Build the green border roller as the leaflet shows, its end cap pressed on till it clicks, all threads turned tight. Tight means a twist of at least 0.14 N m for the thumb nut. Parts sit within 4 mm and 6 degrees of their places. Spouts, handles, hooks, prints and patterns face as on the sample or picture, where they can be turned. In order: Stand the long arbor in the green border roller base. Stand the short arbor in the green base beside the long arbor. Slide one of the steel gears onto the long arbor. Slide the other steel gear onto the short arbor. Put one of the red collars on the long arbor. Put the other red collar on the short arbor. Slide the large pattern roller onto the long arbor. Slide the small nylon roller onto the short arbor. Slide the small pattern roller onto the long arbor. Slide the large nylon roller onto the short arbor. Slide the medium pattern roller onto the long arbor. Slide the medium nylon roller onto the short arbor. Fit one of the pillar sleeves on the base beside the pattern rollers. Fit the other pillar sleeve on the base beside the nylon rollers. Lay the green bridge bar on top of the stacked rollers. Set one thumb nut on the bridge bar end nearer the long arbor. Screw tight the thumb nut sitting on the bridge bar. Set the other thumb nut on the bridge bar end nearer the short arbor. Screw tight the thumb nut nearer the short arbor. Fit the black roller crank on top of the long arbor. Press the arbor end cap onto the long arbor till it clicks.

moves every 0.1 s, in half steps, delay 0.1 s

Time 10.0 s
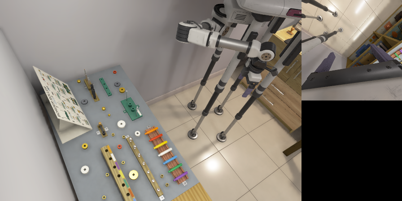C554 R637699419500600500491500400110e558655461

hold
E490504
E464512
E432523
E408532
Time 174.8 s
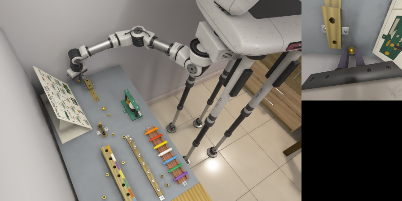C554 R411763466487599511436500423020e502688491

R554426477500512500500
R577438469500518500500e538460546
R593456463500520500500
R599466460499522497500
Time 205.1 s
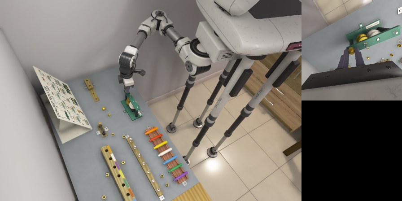C554 R489741434500600499524499403019e528677516

R500500500500612500500
R500500500501612498500
R501500498501610498500
R499500497500610500500
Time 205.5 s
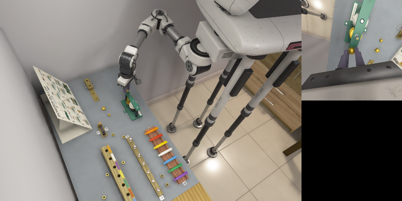C554 R489741435500600500444500417019e528676516

R499500497500610500500
R499500497500610500500
R499500497500610500500
R499500497500610500500e500496500
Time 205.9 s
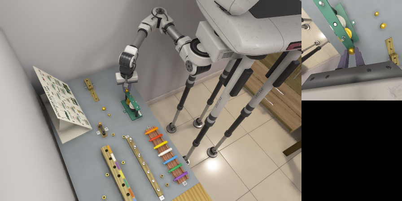C554 R490741435501600500401501485019e528673516

R499500497500610500500
R499500497500612500500
R497500498500612500500
R497500498500610500500
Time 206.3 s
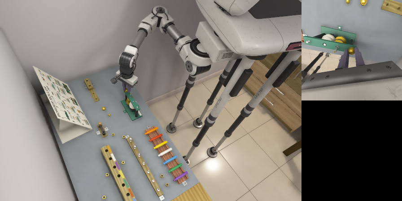C554 R490741435501600500423501563019e528671516

R497500498500610500500
R497500498500610500500
R497500498500610500500e499490497
R497500498502612501500
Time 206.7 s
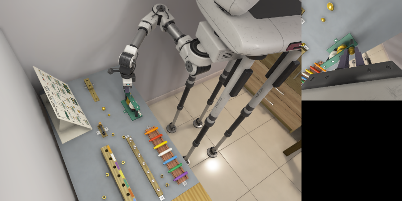C554 R490741434501600499505500600019e528667515

R497500498502612501500
R497500501502610501500
R497500501500610500500
R497500501500606500500e500488496
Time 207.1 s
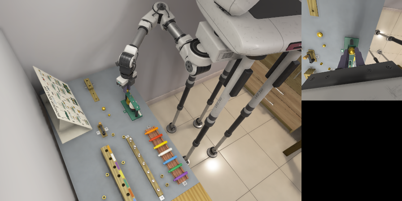C554 R490741434501600499570500571019e528664514

R497500501502578501500
R497500501502548501500
R497500501500536500500
R497500501500530500500
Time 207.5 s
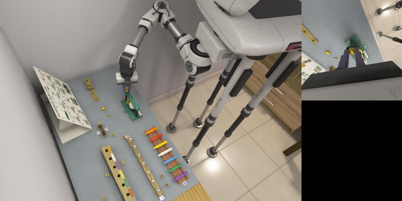C554 R490741434501600500598499520019e529662514

R497500501500518500500
hold
hold
R497500501500522500500
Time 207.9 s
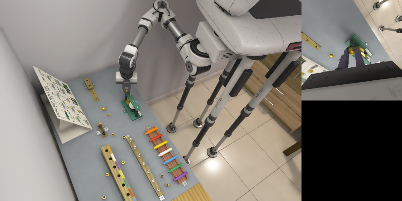C554 R490741434501600499600499505019e529661513

R497500501500540500500
R497500501500530500500
hold
hold
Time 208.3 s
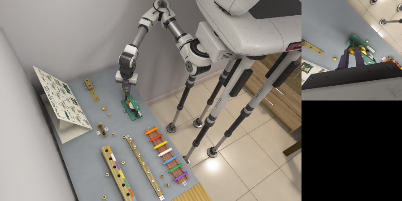C554 R490741434501600499599499485019e529660513

R499500502500500500510
R499500502500500500508
hold
hold
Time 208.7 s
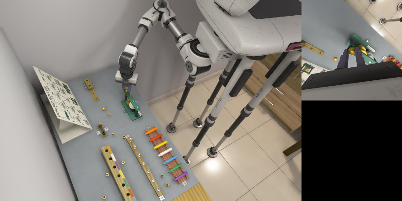C554 R489741434501600499599499484028e529660513

R500500500500492500500
R501500498500456500500
R501500498500416500500
R500500500500398500500e497524505
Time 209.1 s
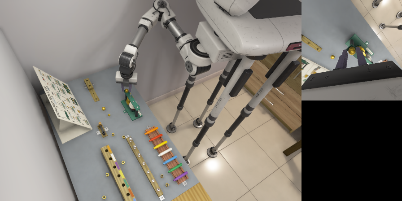C554 R489741434501600499600499507027e529660513

R500500500500396500500
R500500500500396500500
R500500500500396500500
R500500500499396502500
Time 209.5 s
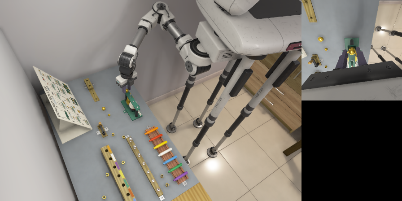C554 R489741434501600500566500575027e528665514

R500502500499396502500
R500500500500396500500
R498500499500396500500e498518503
R500500500500396500500
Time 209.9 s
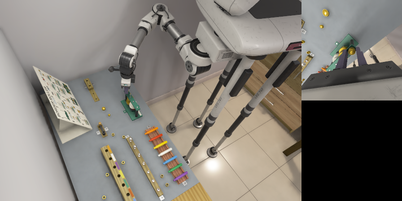C554 R489741434501600500493501600027e528667515

R500500500500404500500
R500500500500440500500
R500500500500478500500
hold
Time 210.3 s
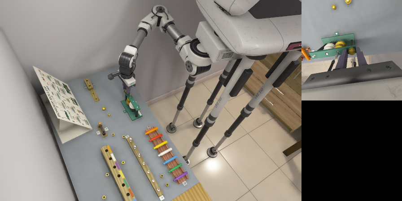C554 R489741434501600500441501581027e528670515

R500500500500500500473
hold
hold
hold
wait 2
